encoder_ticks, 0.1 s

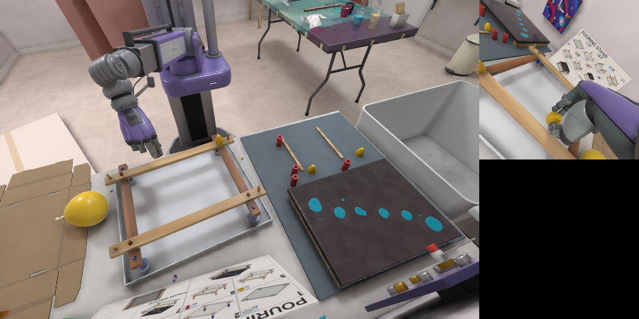R joints 24 106 76 23 -76 -37, 643 -177 162, 0 1 -100, 97 24 0, 18, tips 15 29 122, 24 61 123, 6 62 123, -8 28 64, -17 31 57. Torso joints 513. Base. Camera 1147 -75 639, -62 19 -76, 32 95 -3
2324,3250,76,2307,1182,1622,18,15,29,122,24,61,123,6,62,123,-8,28,64,-17,31,57,513,0,0,2048

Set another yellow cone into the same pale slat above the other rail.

2386,3241,97,2334,1166,1555,3,15,41,119,23,58,122,6,56,120,-8,28,63,-16,31,58,513,0,0,2048
